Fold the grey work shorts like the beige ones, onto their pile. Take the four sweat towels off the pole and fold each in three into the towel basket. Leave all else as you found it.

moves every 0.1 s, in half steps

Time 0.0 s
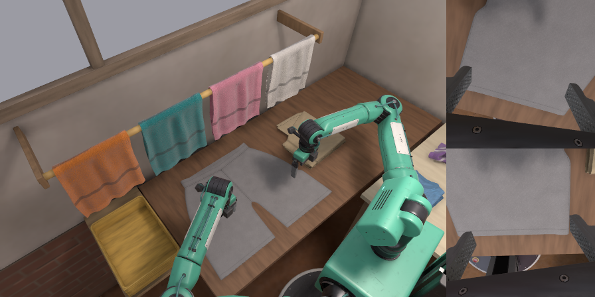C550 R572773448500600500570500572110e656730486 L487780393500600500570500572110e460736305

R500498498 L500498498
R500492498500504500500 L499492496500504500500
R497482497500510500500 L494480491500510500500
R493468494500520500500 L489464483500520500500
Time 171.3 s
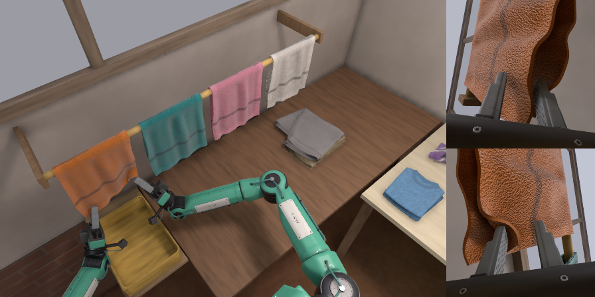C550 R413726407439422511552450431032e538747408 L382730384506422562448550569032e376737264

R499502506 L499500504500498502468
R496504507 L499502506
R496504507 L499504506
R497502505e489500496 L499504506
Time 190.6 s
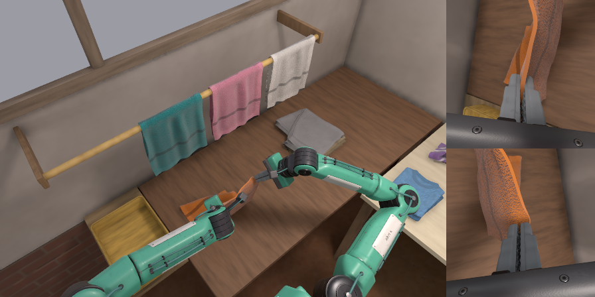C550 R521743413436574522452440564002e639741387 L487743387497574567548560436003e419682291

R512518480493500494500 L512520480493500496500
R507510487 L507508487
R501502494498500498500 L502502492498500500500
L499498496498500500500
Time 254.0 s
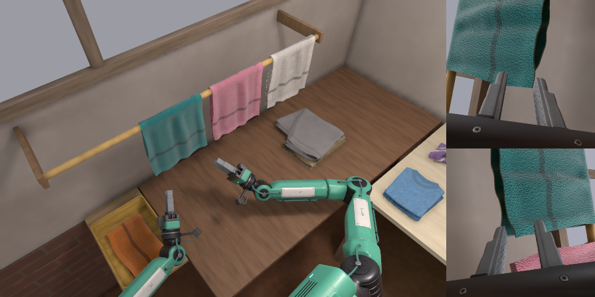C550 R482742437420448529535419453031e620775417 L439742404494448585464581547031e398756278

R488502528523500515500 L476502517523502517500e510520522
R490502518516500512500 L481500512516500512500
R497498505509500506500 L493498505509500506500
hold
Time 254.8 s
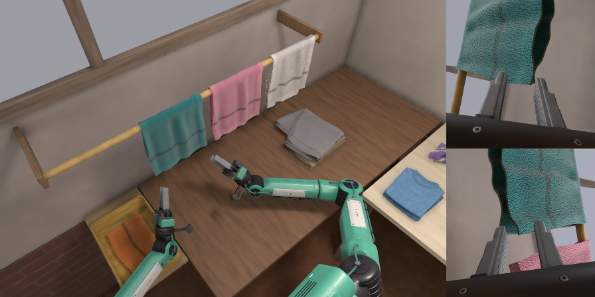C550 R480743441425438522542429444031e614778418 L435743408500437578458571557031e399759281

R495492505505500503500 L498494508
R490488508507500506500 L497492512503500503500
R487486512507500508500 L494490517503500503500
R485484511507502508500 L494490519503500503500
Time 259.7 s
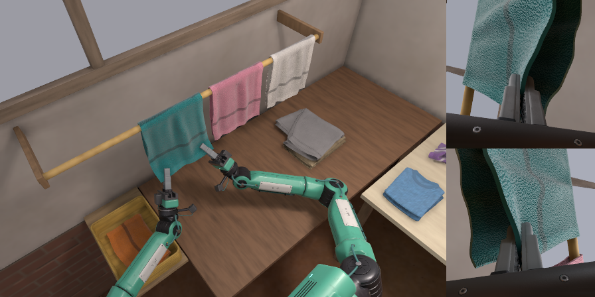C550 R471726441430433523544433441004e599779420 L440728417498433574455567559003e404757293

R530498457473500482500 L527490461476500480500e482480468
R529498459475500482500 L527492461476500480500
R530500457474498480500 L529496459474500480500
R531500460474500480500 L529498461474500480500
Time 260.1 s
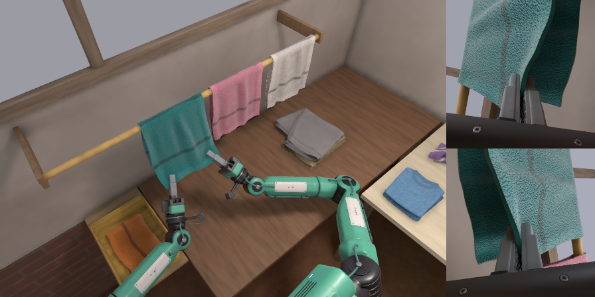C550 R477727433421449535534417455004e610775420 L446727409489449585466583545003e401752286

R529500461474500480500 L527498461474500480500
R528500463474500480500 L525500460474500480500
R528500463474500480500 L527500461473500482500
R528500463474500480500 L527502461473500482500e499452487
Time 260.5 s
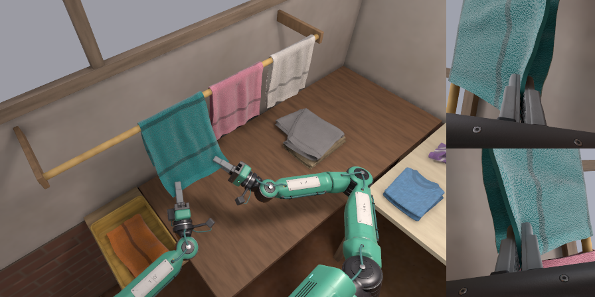C550 R483727425415468543521406472004e618762421 L451727401483468593479593528003e399746282

R528502463474498480500 L527502461474500480500e500452490
R528502463474500480500 L526504463474500480500
R528504465474500480500 L528504465472500480500
R526502467474500480500 L527504467472498480500
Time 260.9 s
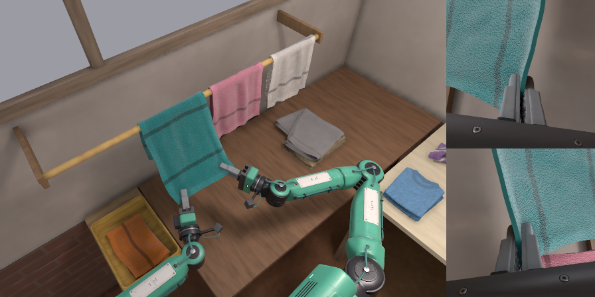C550 R489728418412489547507401491004e624751420 L457728394480489597493599509003e399736280

R527504471474500480500 L527506469473498482500
R527506471472500480500 L527506471474498480500
R526508473474502480500 L526508473472498480500
R526508473474502480500 L524510474471498482500e511460504
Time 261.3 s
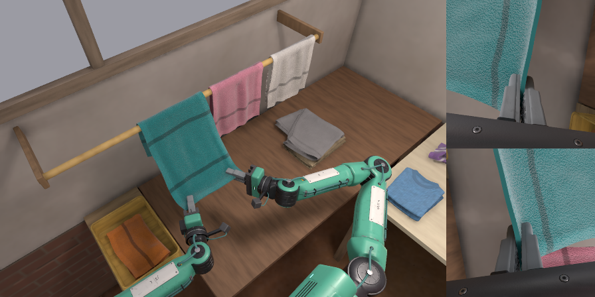C550 R495730412413512548493401510004e627743419 L463730388478512597507599490003e400728280

R526512473474502480500 L524514472473498482500e510464502
R526514475474502478500 L526514473473498482500
R525514477474502478500 L526514475472496480500
R525516477474502480500e506470493 L525516477472496480500
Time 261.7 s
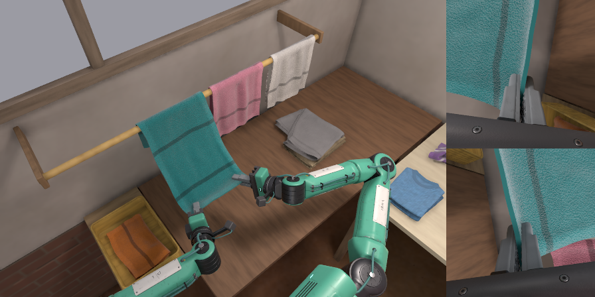C550 R501733408417534545478407529004e629738418 L468733383480533592522593471003e402722281

R527518479474502480500e508476493 L525518477471496482500
R525518481476502480500 L523518478473498482500
R520514484479502483500 L520516484479498485500
R515510489484502486500 L513510488486498489500
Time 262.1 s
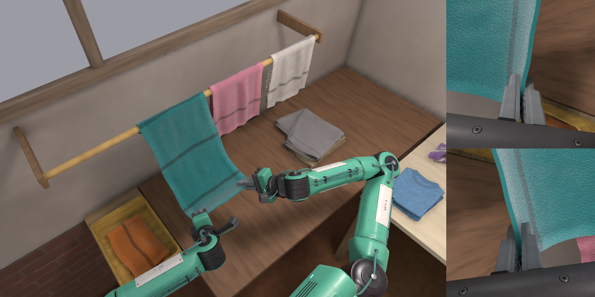C550 R505737404423551539467416544004e630734417 L473737380483551585533584456003e404718284

L506504493491500494500
hold
R501498496
hold
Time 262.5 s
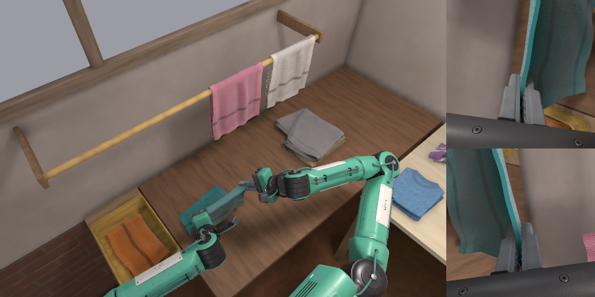C550 R506737404424553538466418546004e630733417 L473738379484553583534582454003e405718284

hold
hold
hold
hold
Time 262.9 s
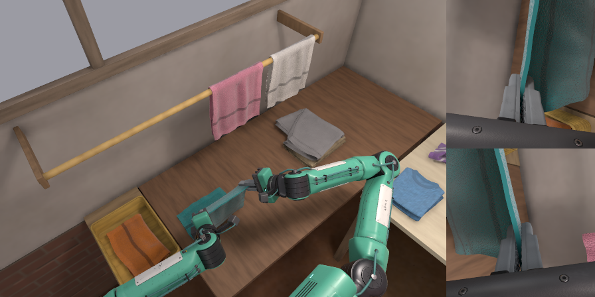C550 R506737404424553538466418546004e630733417 L473738379484553583534582454003e405718284

hold
hold
hold
hold
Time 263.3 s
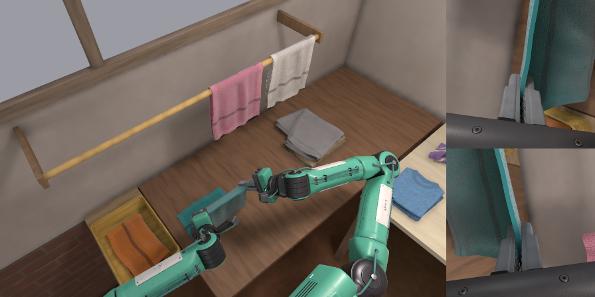C550 R506737404424553538466418546004e630733417 L473738379484553583534582454003e405718284

hold
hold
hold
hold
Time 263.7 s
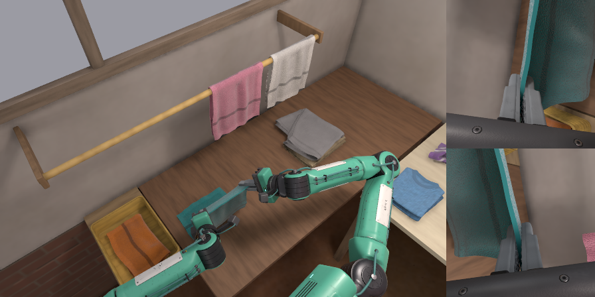C550 R506737404424553538466418546004e630733417 L473738379484553583534582454003e405718284

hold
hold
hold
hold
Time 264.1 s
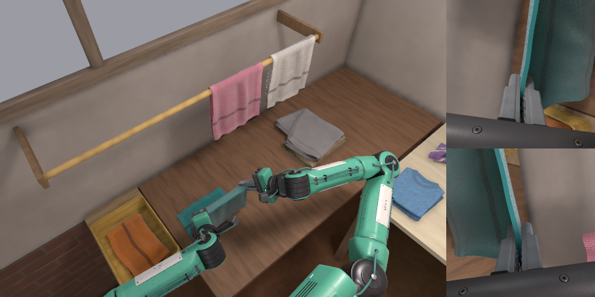C550 R506737404424553538466418546004e630733417 L473738379484553583534582454003e405718284

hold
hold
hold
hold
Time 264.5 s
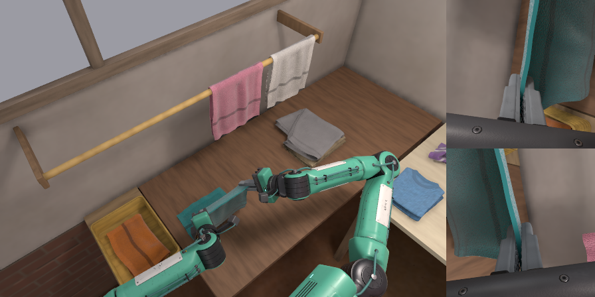C550 R506737404424553538466418546004e630733417 L473738379484553583534582454003e405718284

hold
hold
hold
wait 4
R506500493497502495500 L506500491495498497500
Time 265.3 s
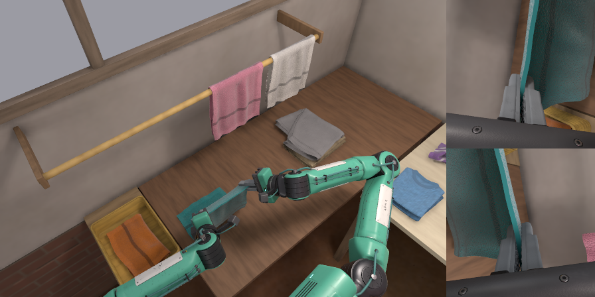C550 R506737404424553538466418546004e630733417 L473738379484553583534582454003e405718284

R511502486492504490500 L510502484489496496500
R517502477489506485500 L515504477483492494500
R522504472486506481500 L520506472477492491500
R525508469484508478500 L523508468473492490500
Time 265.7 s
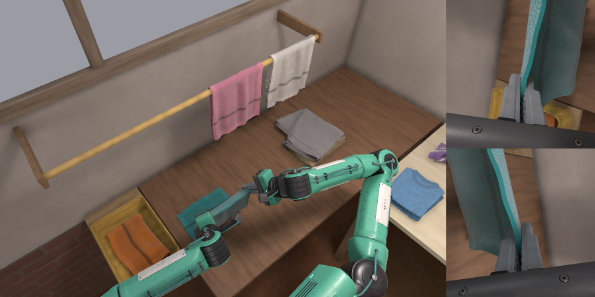C550 R509739400432563536460426553004e628730417 L477739375484563576540575447003e407715287

R525510469482508478500 L524510466473492490500
R525510469483508476500 L524510466473492490500
R525510469485506476500 L523512468473492490500
R526514467485506476500 L524514466473492492500
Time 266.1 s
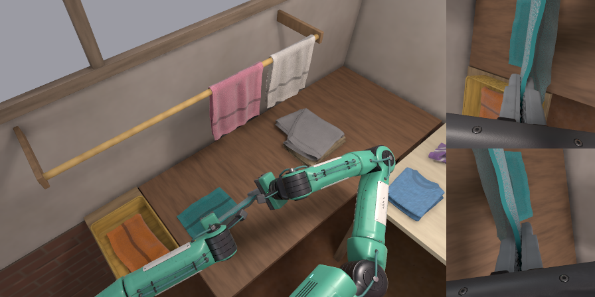C550 R515741394445578531452440564004e624726418 L482741369485577562548560436003e410712291

R526516467485506476500 L524518464473494492500e517486518
R526520467485506476500 L524520466473494492500
R525522469487506477500e481484502 L524520466473494492500
R522518474490504481500e486486499 L520518472478496495500
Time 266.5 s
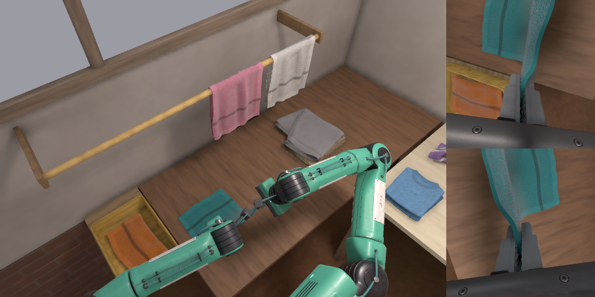C550 R520746388460589524446456572004e620722418 L487746363488589545554544428003e413709295

R516512481493502486500 L515514479484496497500
R509506488496502491500 L507508487
hold
L499498496498500500500
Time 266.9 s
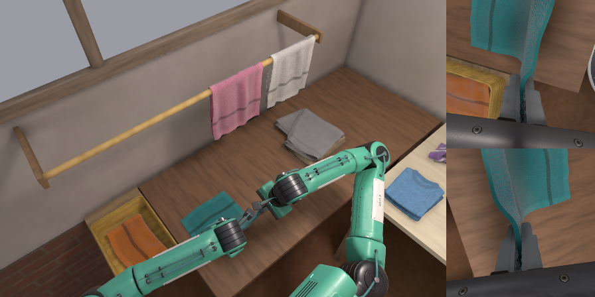C550 R522747385467592521444462574004e618721418 L489748360488592539556538426003e414709297

hold
hold
hold
hold
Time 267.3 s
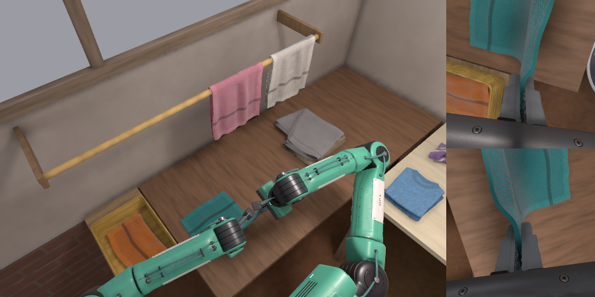C550 R522747385467592521444463574004e618721418 L489748360489592538556537426003e414709297

hold
hold
hold
hold
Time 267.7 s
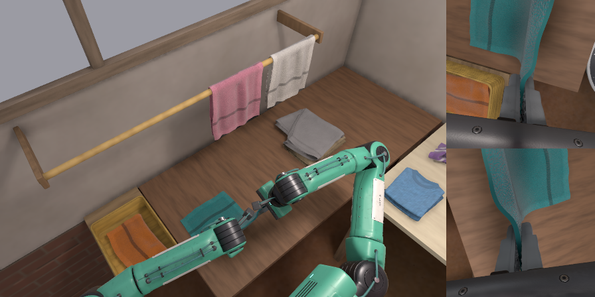C550 R522747385467592521444462574004e618721418 L489748360489592538556537426003e414709297

hold
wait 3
R506510493497500497500 L506510493497500497500
R512522490493500494500 L512522490493500494500
R519536490489498494500 L519536486491498494500
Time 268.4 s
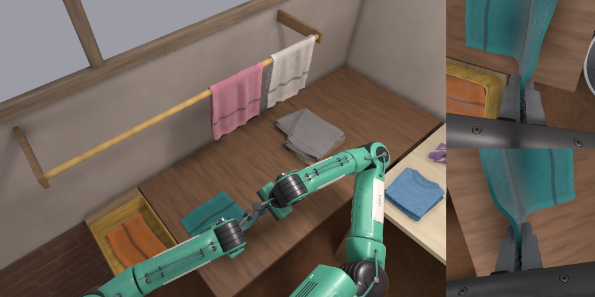C550 R523750384468593519443466575004e619722418 L490750359490593536557535425003e414711298

R523546489488498491500 L524546483488498491500
R523552487488498489500 L526552483486498489500
R519552488488498489500 L521552486486498489500
R515552489486498489500 L515552487486498489500
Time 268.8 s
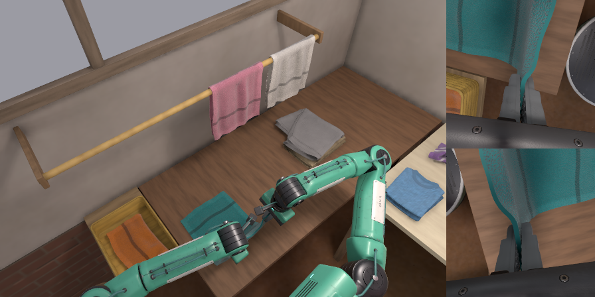C550 R528761382474596510440476577004e622728419 L495761357496596528560524424003e415717302

R514554491484498488500 L513554488484498488500
R510554492483498486500e503526505 L510554492483500486500
R510558492481500484500e497526505 L510556492479500485500
R508556491481500484500e493524505 L508556491479500483500
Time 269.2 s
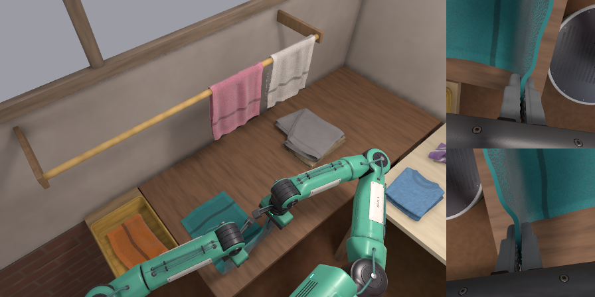C550 R530773381484599497438492578004e623734420 L498773355506599515562508422003e413726305

R508554493481500484500 L506554491479500483500
R505550495481500484500 L503550495479500483500e493550503
R502544500481500484500 L502544500481500486500
R494540511481500484500 L494542509481500486500
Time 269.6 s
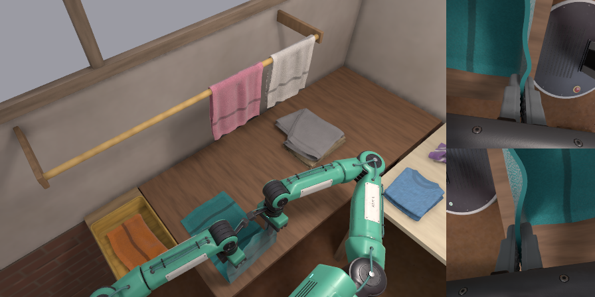C550 R531784380496598483438511578004e621739421 L499784355517598500562489422003e412737306

R483538521481500484500 L484538519481500486500
R475534529483500484500 L475534529481500486500
R471532533483500484500 L472532535480500488500
R473530533485500485500 L473530533482500488500
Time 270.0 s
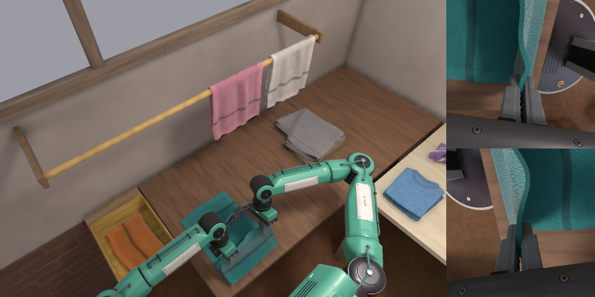C550 R527792387508595469441529575004e613744423 L494792361528595485559471425003e412747307

R474528533484500486500 L473526531482500488500
R473524531486500489500 L473524531484500488500
R473524531486500489500 L473524533486500489500
R473522533486500489500 L472522535486500489500e513522515
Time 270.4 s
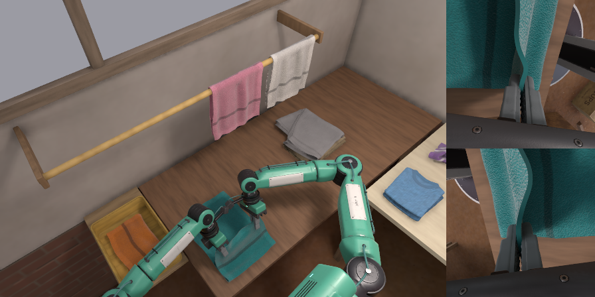C550 R521798394516589459444543571004e605748424 L488798368536590474556457429003e413753309

R471520533486500489500 L473518533486500489500e515516517
R476514528490498492500e458504503 L476512528490500492500
R484508519493500492500e469504502 L482510519493500494500
R492500509e484504501 L492504509497500497500
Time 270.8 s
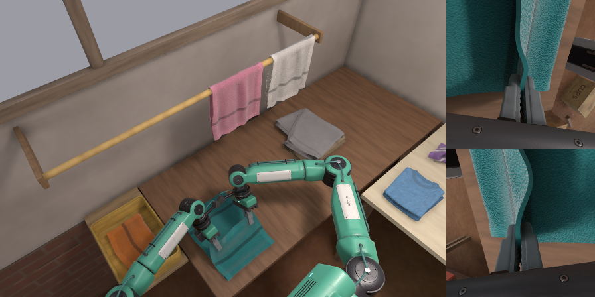C550 R516801400523584451447553566004e597750425 L483801375542585467553448433003e416756312

Re492504500
hold
hold
hold
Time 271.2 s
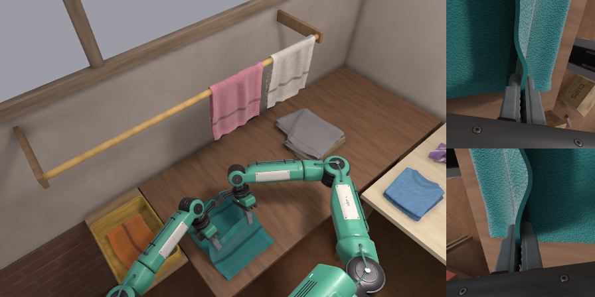C550 R516801400523584451448553567004e596750425 L483801375542584466553447433003e416756312

hold
R497502503498500500500 L498502502498500498500
R494506507 L495504505
R492510510498498498500 L492510509497500497500
R489514512498498498500 L490514510
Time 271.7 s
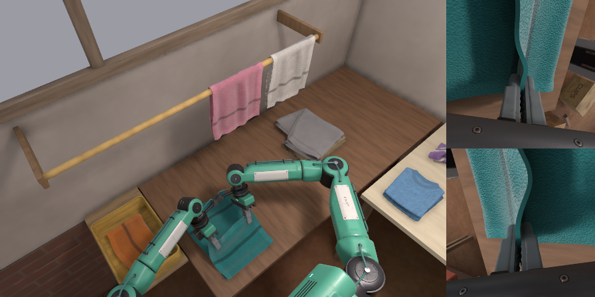C550 R515803402524583450447554566004e595751425 L482803377543583465552446434003e417757313

R489516514497500497500 L489516512497500497500
R489518514497500497500 L489516512
R491518512 L492518510498500498500
R492520510498500498500 L492520509498500498500
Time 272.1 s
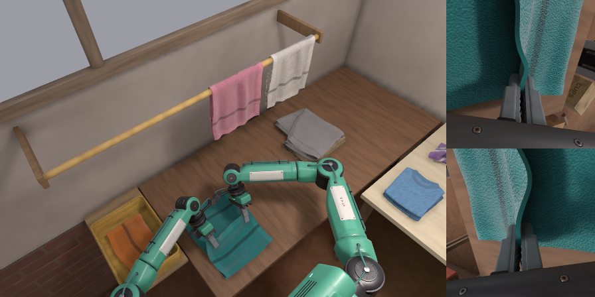C550 R512807406525582448448557564004e591754425 L480807380544582464551444435003e419760314

R492516507 L495516505
R495512503 L495512505498500500500
hold
R500500498
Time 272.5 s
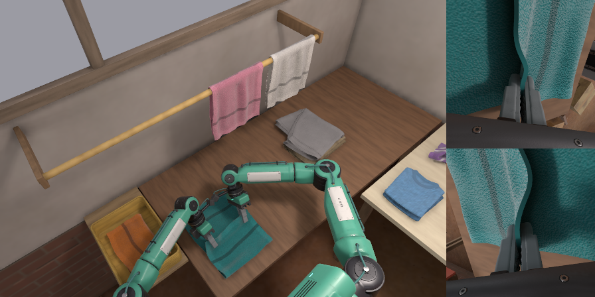C550 R511810407526581448449557564004e589755425 L479810381545581463551442436003e420762315

hold
hold
R500498498500500500520 L498500498500498500521
hold
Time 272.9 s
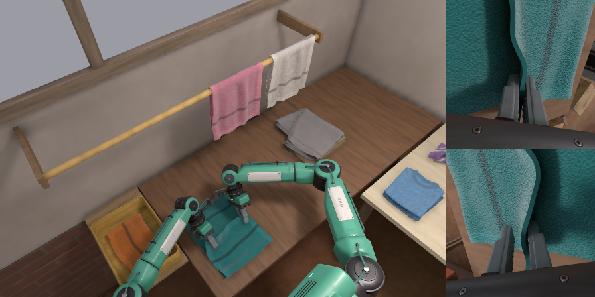C550 R511810407526581448449557564023e589755425 L478810381545581463551443436016e420762315

hold
R500496500 L500496498
R497488505 L495488503
R494478511e484488501 L490478508
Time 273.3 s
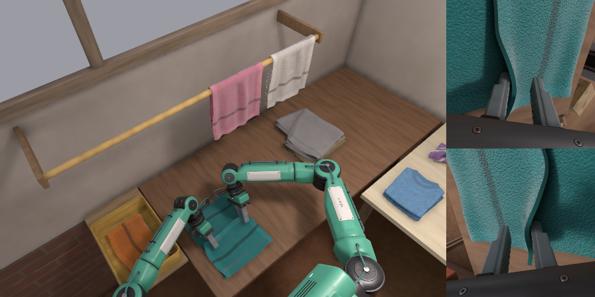C550 R511809408526581448449557564024e589755425 L478809382545581463551442436024e420761315

R493472513e485480501 L486472509
R493472513e484488501 L486472509
R491472512e482492500 L486474507
R491474512 L488474508
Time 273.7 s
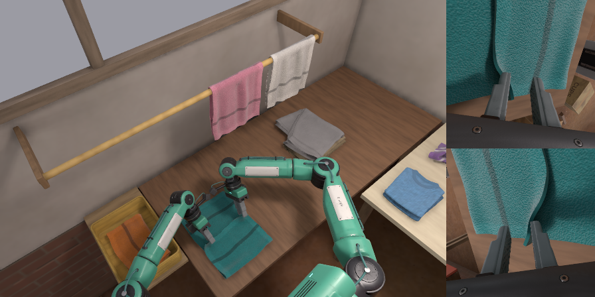C550 R509803411526581448449557564024e587752425 L475803384545581463551442436024e420758316

R496484507 L491484504
R500492502
hold
hold
R496490501506500501503 L498490502505502503503
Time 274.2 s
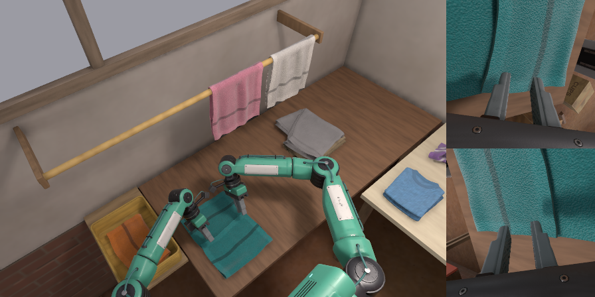C550 R509802412526581448449557564024e586751425 L474802385545581463551442436024e420757317

R492480507511500504507 L492480507510502508506
R487468514516498510500 L487468512514502513500
R484460519522498513504 L482462517517502518504e500456502
R481460521523498515500 L480460518520502521500
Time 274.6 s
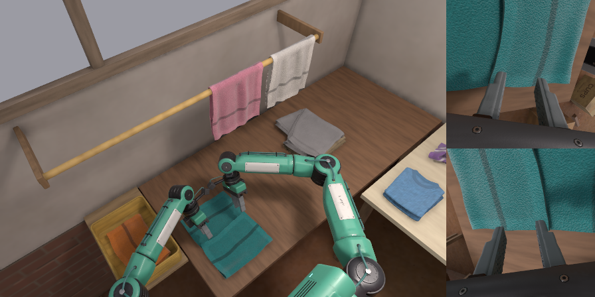C550 R506796415521588457445547569035e587746425 L471796388537588470555453431034e420751317

R481462523523500515503 L477464520520502521504
R481466523523500515500 L477468520521500519500
R480468524523500515503 L477468522521500517500
R480470524523500515500 L477470520521500517500
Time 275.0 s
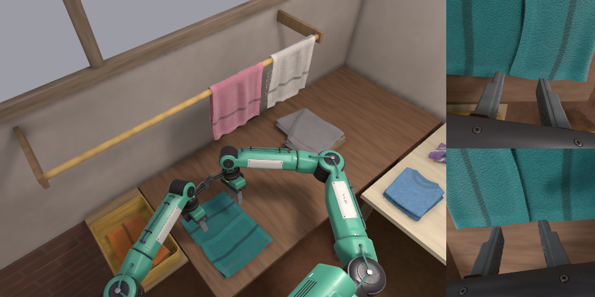C550 R502789421511596473440528575041e589741425 L467789392524596484560473425038e419743315

R480472524523500515503 L477472522521500519506
R480474526523500517500 L475474521523500519500
R480476526523500515500 L475478521521500517500
R485480521520500512500e504484499 L480482518517500514500e499476494
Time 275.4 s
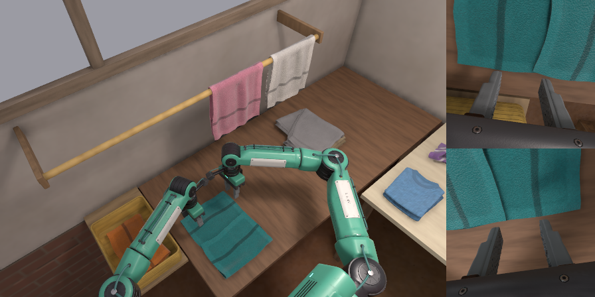C550 R498784427499599490438508578044e591738425 L461784397511599499562492422044e418738314

R489486514512498509500 L487488514512502511500e502480498
R494492507507500506500 L492492507507500506500e502492500
Le502500502
hold
